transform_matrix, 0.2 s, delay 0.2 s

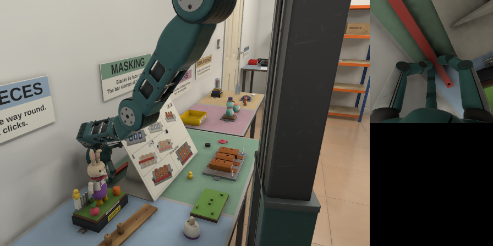R 482 -265 17, -3 -9 -100, -23 97 -8, 9, tips 0 -6 146, 21 12 152, -7 4 151. Base. Camera 28 595 601, 14 -92 -36, -99 -15 0
matrix: -0.972 -0.233 -0.026 0.482 -0.230 0.969 -0.086 -0.265 0.045 -0.078 -0.996 0.017; gripper: 0.009; thumb: 0.000 -0.006 0.146; index: 0.021 0.012 0.152; middle: -0.007 0.004 0.151
base: 0.000 0.000 0.000

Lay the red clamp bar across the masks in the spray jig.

matrix: -0.972 -0.233 -0.026 0.483 -0.230 0.969 -0.086 -0.265 0.045 -0.077 -0.996 0.037; gripper: 0.000; thumb: 0.000 0.001 0.142; index: -0.007 -0.004 0.136; middle: 0.016 -0.009 0.133
